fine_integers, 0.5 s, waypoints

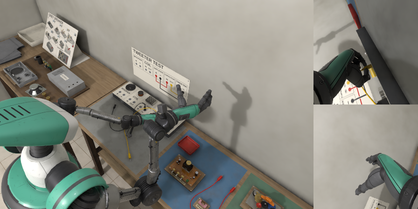R 563 -257 1337, 86 50 12, 51 -86 -5, 96, tips 15 -12 123, 21 106 124, 4 106 125, -13 107 122, -28 104 102. L 674 34 858, 90 29 -32, -30 95 2, 2, tips 17 -34 107, 18 -56 109, 7 -45 63, -10 -43 56, -22 -42 51. Base. Camera 6 -599 1940, 49 47 -73, 70 -72 1
56310,-25718,133732,-17859,-4368,-19955,9600,1495,-1204,12306,2111,10567,12423,395,10635,12532,-1255,10670,12162,-2813,10438,10222,67372,3392,85764,-2743,18789,2320,195,1707,-3386,10693,1843,-5641,10922,673,-4523,6293,-1020,-4317,5598,-2197,-4165,5091,0,0,0

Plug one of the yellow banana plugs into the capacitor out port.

56318,-25738,133699,-17860,-4364,-19952,9600,1492,-1200,12307,2113,10562,12425,393,10631,12533,-1256,10666,12164,-2813,10435,10223,67393,3391,85821,-2749,18795,2328,1761,1722,-2376,10770,1733,-6905,10817,673,-4423,6893,-1020,-4017,5998,-2197,-4065,5391,6,-14,1
